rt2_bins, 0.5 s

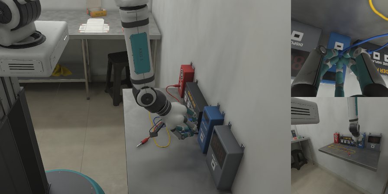R 642 -111 894, 73 7 -68, 35 81 47, 8, tips 0 -17 145, 18 2 145, 7 8 142, -5 7 141, -8 -5 141. Camera 398 -819 1511, 8 83 -55, 100 -6 4

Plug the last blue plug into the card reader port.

0 131 128 114 129 134 126 255 128 128 128 128 128 128 128 128 128 128 128 128 128 128 128
